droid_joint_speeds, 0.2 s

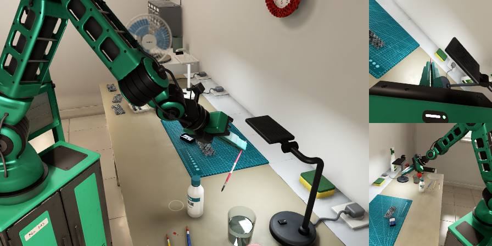R joints -44 25 -42 119 -46 -6 -57, 854 248 177, 49 60 -63, 87 -27 42, 4. Camera 1055 -487 650, -41 78 -47, 89 46 0

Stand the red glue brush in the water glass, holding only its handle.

[0.55, 0.29, -0.01, -0.21, -0.66, -0.07, -0.76, 0.95]
